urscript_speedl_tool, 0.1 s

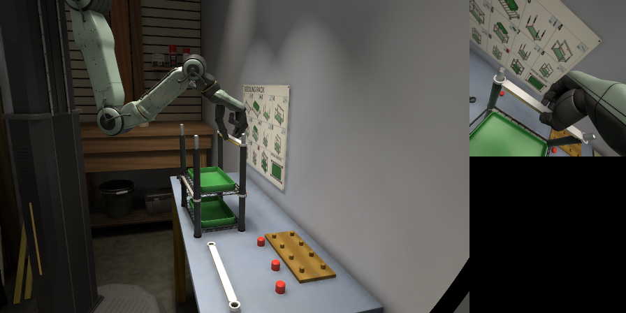R -12 171 1057, 3 100 2, 94 -4 34, 13, tips 20 40 148, 30 72 149, 8 72 150, -14 52 67. Base. Camera 476, 0 23 97, 100 -2 0

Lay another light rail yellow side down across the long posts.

speedl(in_tool([0.000, 0.000, 0.000, 0.00, 0.00, 0.00]), a=5)
rq_move(226)
set_thumb([0.000, -0.041, 0.010])
set_index([0.005, 0.020, 0.005])
set_middle([-0.002, 0.026, 0.010])
set_ring([0.000, 0.000, 0.000])
set_base([0.000, 0.000, 0.00])
